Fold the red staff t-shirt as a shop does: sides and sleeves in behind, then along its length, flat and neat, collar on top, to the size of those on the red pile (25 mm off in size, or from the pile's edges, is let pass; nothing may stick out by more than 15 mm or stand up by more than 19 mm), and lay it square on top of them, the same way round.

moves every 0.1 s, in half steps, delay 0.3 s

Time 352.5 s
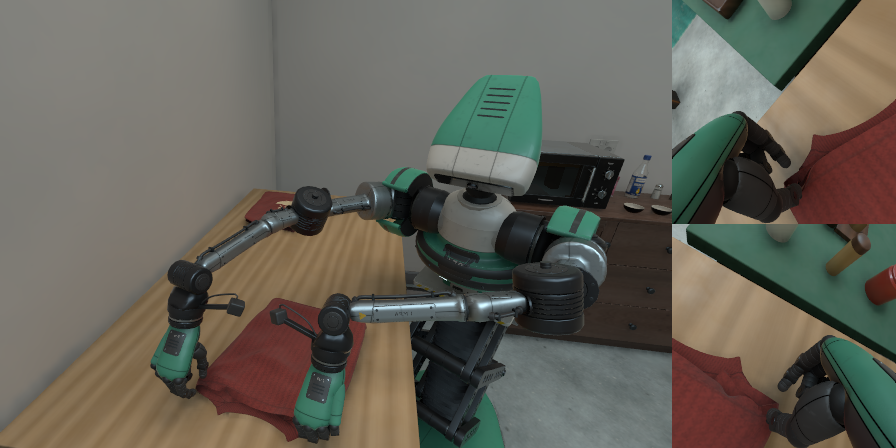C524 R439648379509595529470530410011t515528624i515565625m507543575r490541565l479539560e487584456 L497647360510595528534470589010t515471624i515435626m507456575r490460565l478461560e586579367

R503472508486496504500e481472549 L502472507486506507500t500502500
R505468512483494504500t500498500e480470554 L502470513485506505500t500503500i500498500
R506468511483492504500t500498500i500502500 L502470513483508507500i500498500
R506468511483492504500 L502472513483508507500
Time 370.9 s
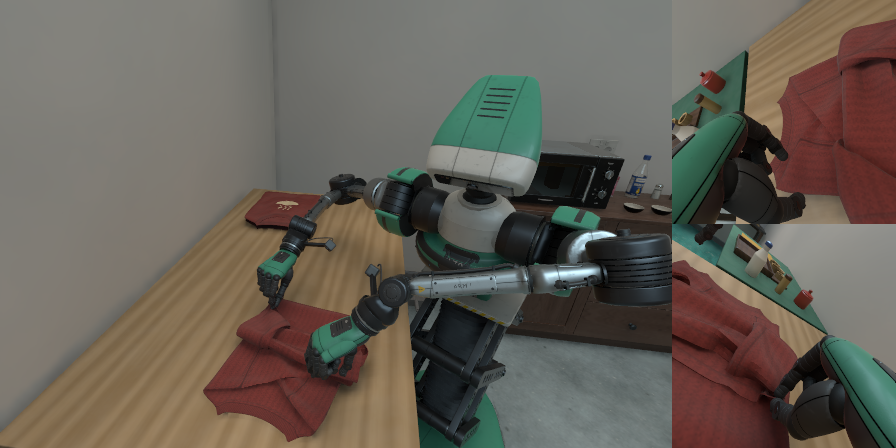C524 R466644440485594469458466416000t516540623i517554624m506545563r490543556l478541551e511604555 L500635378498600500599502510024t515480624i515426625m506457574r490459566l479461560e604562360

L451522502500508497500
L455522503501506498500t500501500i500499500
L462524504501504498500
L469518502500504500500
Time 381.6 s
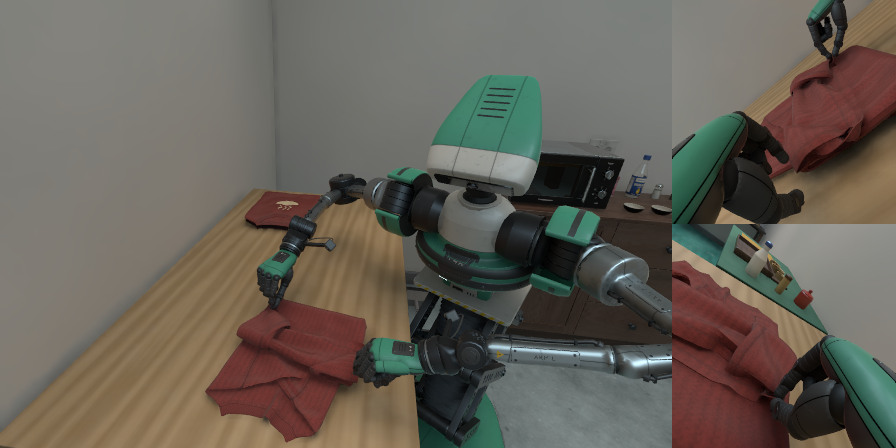C524 R466644440485594469458466416000t516540623i517554624m506545563r490543556l478541551e511604555 L522645384460591510588541477019t515477624i515430625m506457574r490460566l479461560e640588349

L488514505502500513500
L486512507502500513500
L483508507504500514500
L482504508504500514500
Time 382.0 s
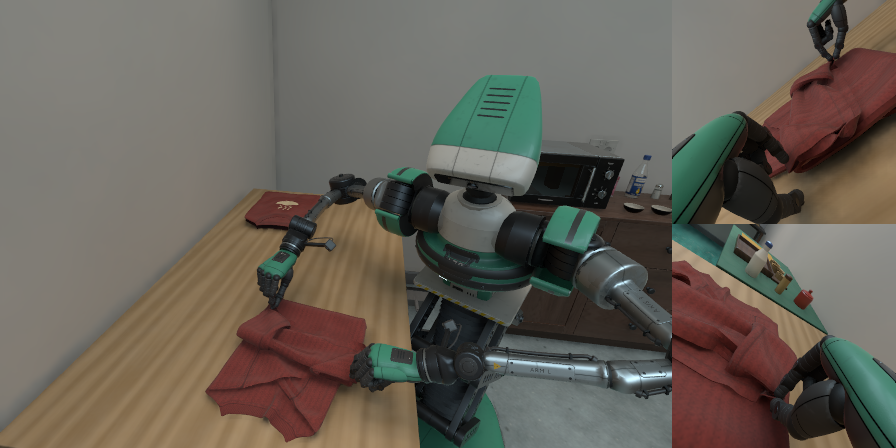C524 R466644440485594469458466416000t516540623i517554624m506545563r490543556l478541551e511604555 L520648385454588512585548478019t515477624i515430625m506457574r490460566l479461560e641596349

L481502507504500511500
L479502506502500507500t500498500i500501500
L478500507502500504500t500499500
L478500507t500499500
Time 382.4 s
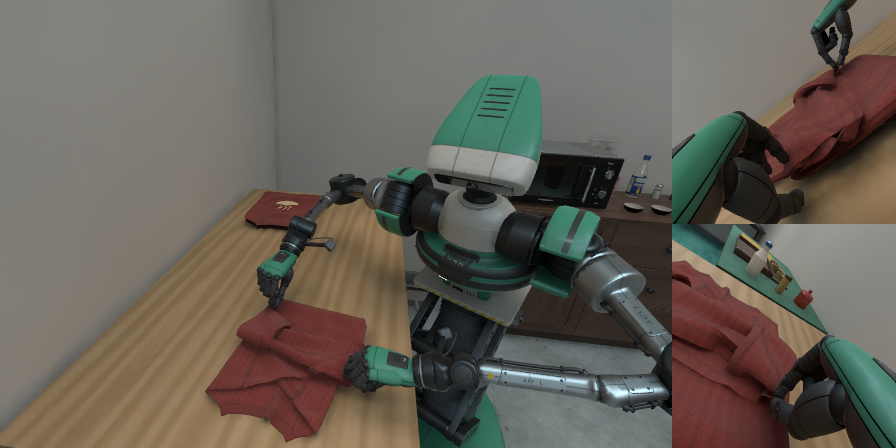C524 R466644440485594469458466416000t516540623i517554624m506545563r490543556l478541551e511604555 L517650387446583514580556479019t515477624i515430625m506457574r490460566l479461560e640605351

L481500507
L485500505
hold
hold
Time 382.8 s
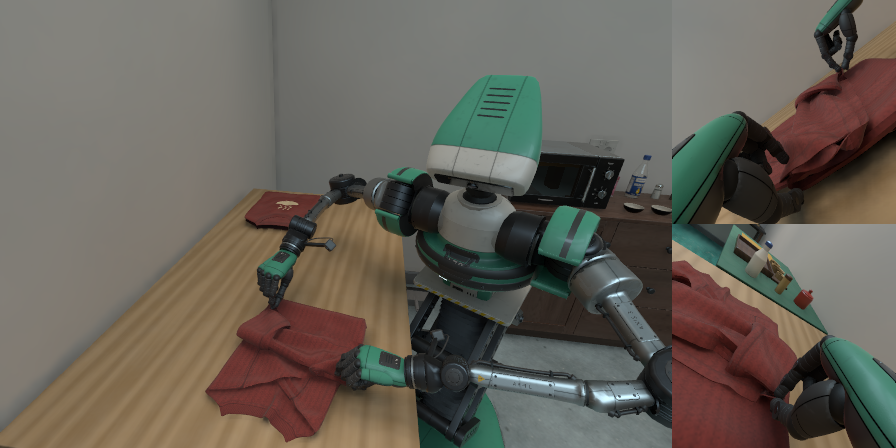C524 R466644440485594469458466416000t516540623i517554624m506545563r490543556l478541551e511604555 L512650388444581515578558479017t515476624i515431625m506457574r490460566l479461560e637609351

hold
hold
L501498498
L504498498499498502500t500495499i500504499m500500499r500500499l500500499
L507496498t501491498i501508498m500500497r500500497l500500497
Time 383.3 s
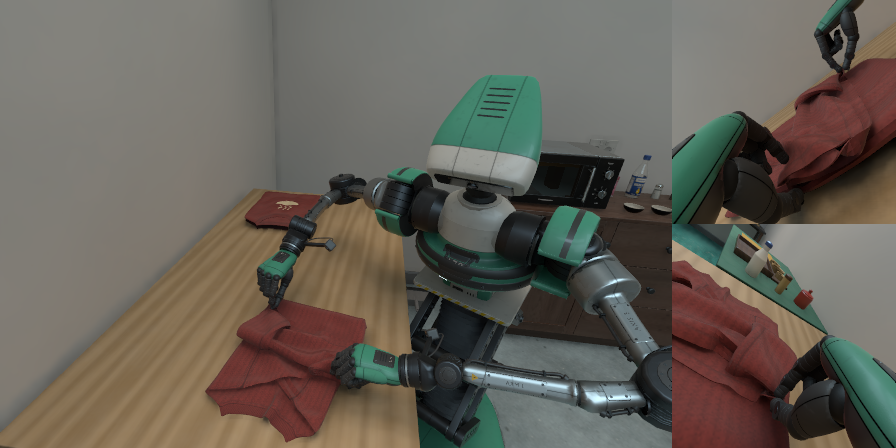C524 R466644440485594469458466416000t516540623i517554624m506545563r490543556l478541551e511604555 L510650389443581515578559479017t515476624i515431625m506457574r490460566l479461560e635610352

L507498498t501488497i501511497l501500497
L505496497m500500497r500500497
L506498500t500494499m500500497r500500497l501499497
L506498500i501503500m500500497
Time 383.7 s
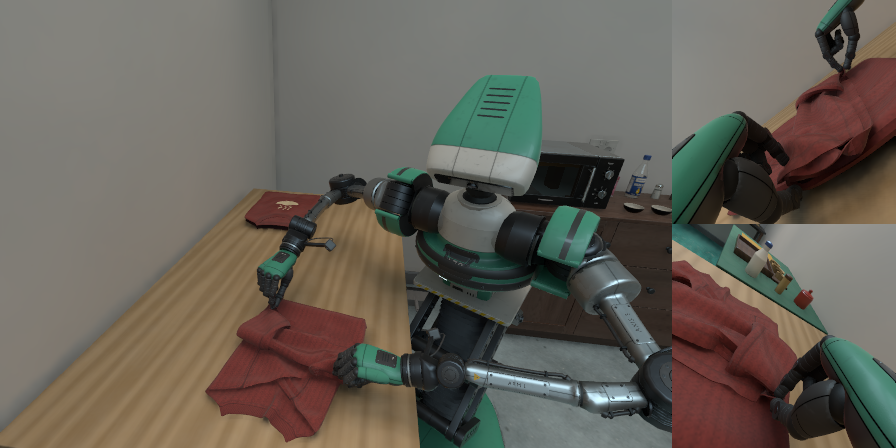C524 R466644440485594469458466416000t516540623i517554624m506545563r490543556l478541551e511604555 L511650389443581514578559480009t516470623i516435624m506457572r490460564l479461558e637611352

L507498498t500497500m500500497r500500497
L505498497i500503500m500500497r500500497l500500498
L505498497t500496499i500504499m500500497l500500498
L506498500t500496499i500504499m500500497r500499497l500500498
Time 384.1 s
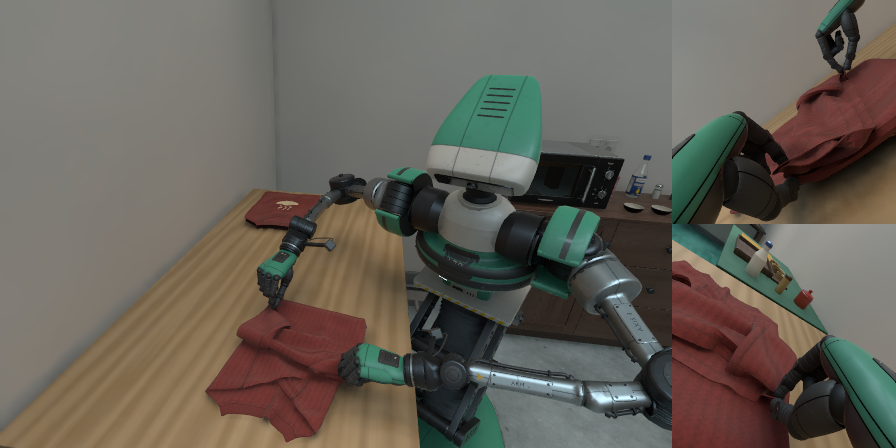C524 R466644440485594469458466416000t516540623i517554624m506545563r490543556l478541551e511604555 L512650388443581514578559480000t516464622i517441623m506457569r491460561l479460555e638611352

L506498500t500496499i500504499m500500497l500499498
Lm500499498
Lt500496499i501505499r499499499
Lm500499499l500499499
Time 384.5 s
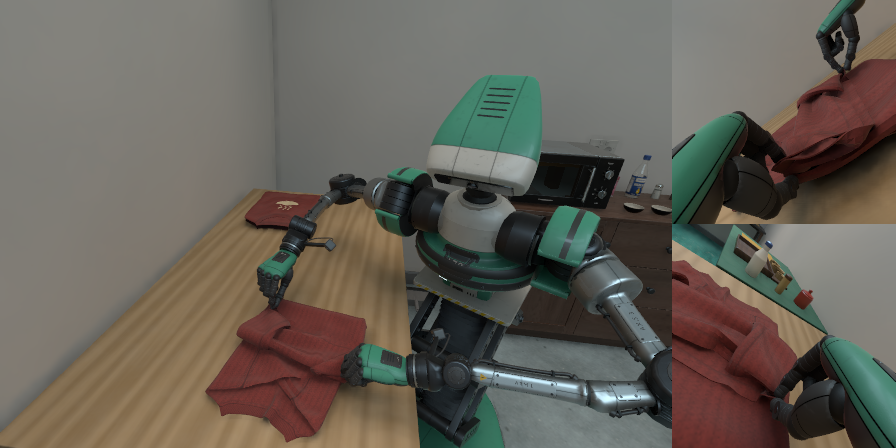C524 R466644440485594469458466416000t516540623i517554624m506545563r490543556l478541551e511604555 L514649388443581514578559480000t516462622i516443623m507457565r491459558l479460553e639610352

Lm500499499r499499499
Lt500495499r500499499
Li500505499r500498499
hold
Lt500494498i501506498
Li501507498
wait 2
Lt500493498
L500498500t500494498
L496492502t500498499i500503499m500501503r500502502l501501502
L492488503t499505501i499496501m500501507r500502504l501501503
L492490503501502498500t499509501i499492501m500502509r500502509l500501505
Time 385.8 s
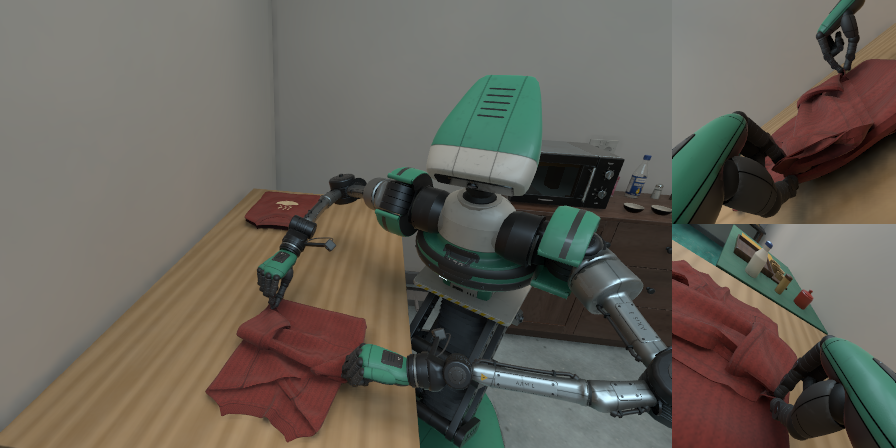C524 R466644440485594469458466416000t516540623i517554624m506545563r490543556l478541551e511604555 L514649388443581514578559480000t516462623i516444624m507455562r490457556l478458551e639610352

L496494502t500509501i499492501m500500509r500501508l500501504
L497494500500500500500t500508501i499493501
L500494500m500500502l500500502
Lt500502500i500498500m499500501l500500502
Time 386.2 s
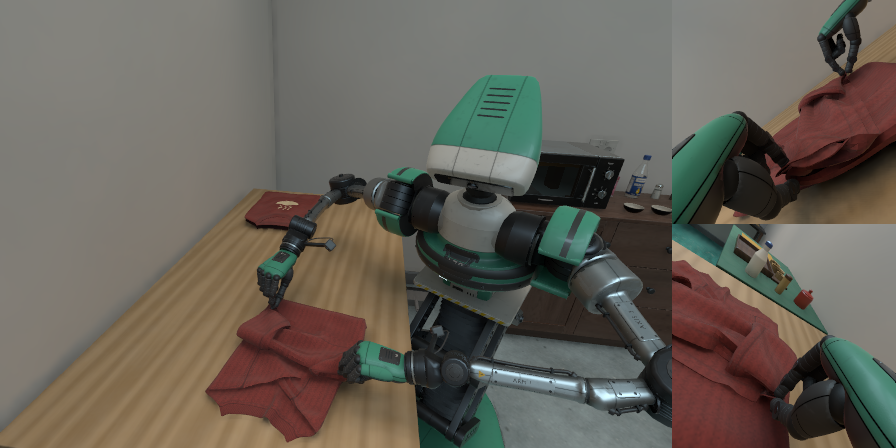C524 R466644440485594469458466416000t516540623i517554624m506545563r490543556l478541551e511604555 L512648388443581515578559479005t515467624i515438625m507457570r490459562l479459555e638608351

L501496498
L503498500
Ll500500501
hold
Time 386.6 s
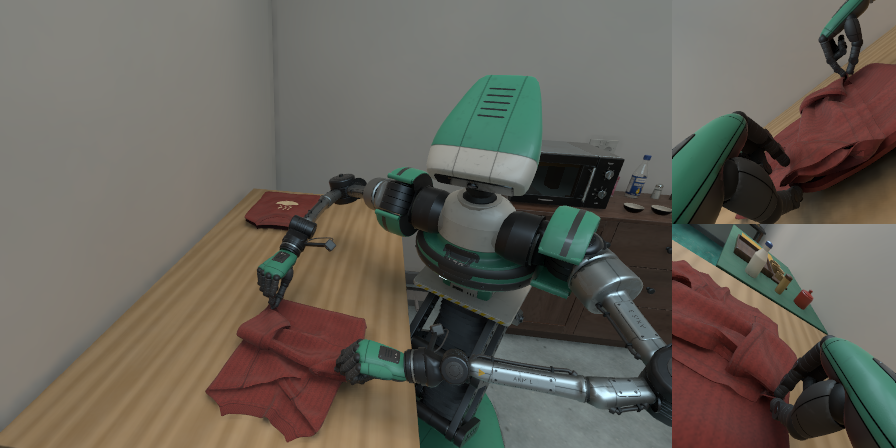C524 R466644440485594469458466416000t516540623i517554624m506545563r490543556l478541551e511604555 L512647388443581515578559479013t515473624i515434626m506457574r490459566l478460558e637608351

L500498500l500501501
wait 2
Ll501500500
hold
L501498498
L506496500
L507494501
L507492501
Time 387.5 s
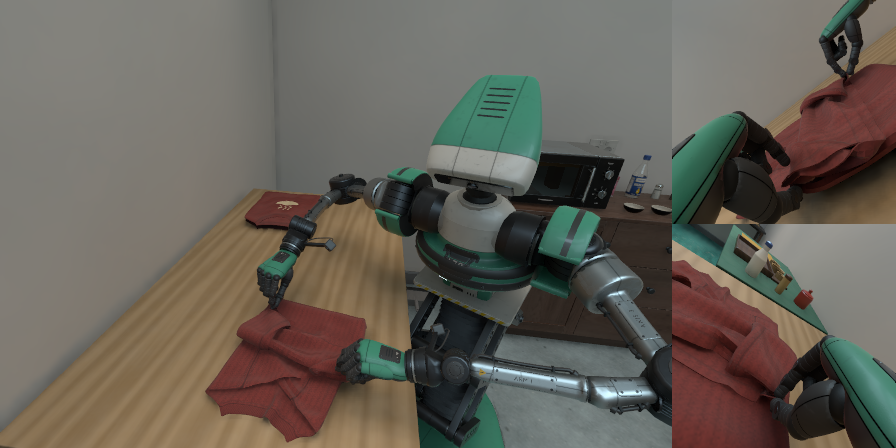C524 R466644440485594469458466416000t516540623i517554624m506545563r490543556l478541551e511604555 L513647388443581515578559480013t515473624i515434625m506457574r490459566l479461559e638607351

L504490501
L503488503
L500490503
hold
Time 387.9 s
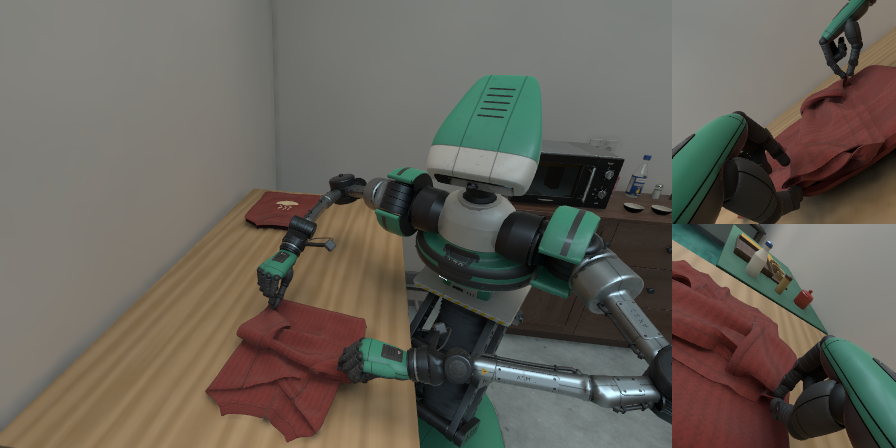C524 R466644440485594469458466416000t516540623i517554624m506545563r490543556l478541551e511604555 L514646388443581515578559480013t515473624i515434625m506457574r490459566l479461559e639607351

hold
hold
L503500500t500497500i500502500
Li500504499m500500499
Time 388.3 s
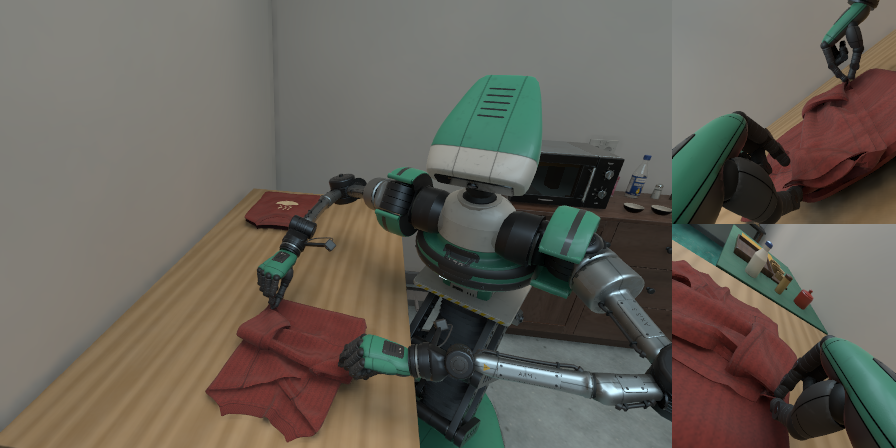C524 R466644440485594469458466416000t516540623i517554624m506545563r490543556l478541551e511604555 L514644388443581515578559480013t515473624i515434625m506457574r490459566l479461559e639606351

L504498498t500499500i500502500m501500500
L503498500t500497500i500504500
L504498501m500500501
L504498501t500497500i500504500
Lt499497500i500504500
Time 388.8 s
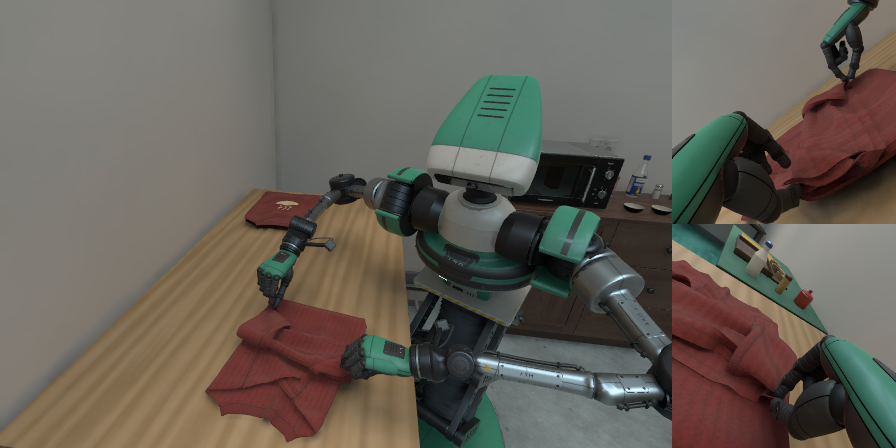C524 R466644440485594469458466416000t516540623i517554624m506545563r490543556l478541551e511604555 L514644388443581515578559480010t515471624i516436625m506457574r490459566l479461559e640606351

L503498500t499497500i500504500
L504498501t500497500i501505500
L506498500t500497500i500505500
L503498500t500497500i500505500
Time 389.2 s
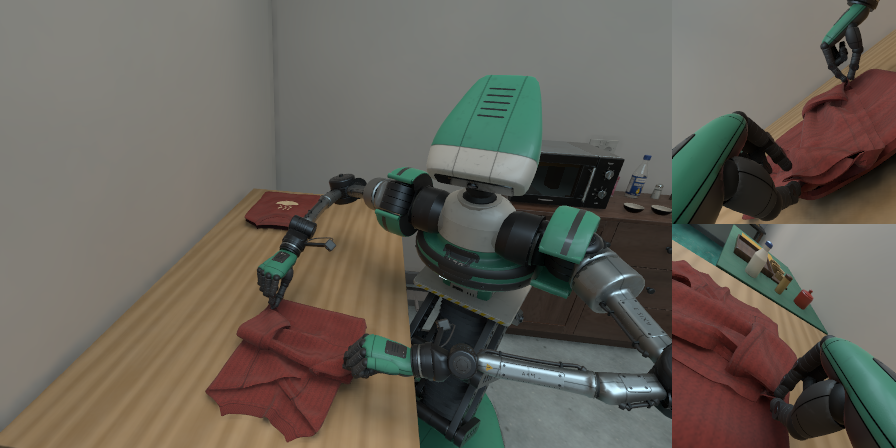C524 R466644440485594469458466416000t516540623i517554624m506545563r490543556l478541551e511604555 L515643388443581515578559480004t515467624i516441625m506457574r490459566l479461559e640605351

Lt500497500i500505500
Lt500497500i501505499
Lt500496501i501506499
Lt500496500
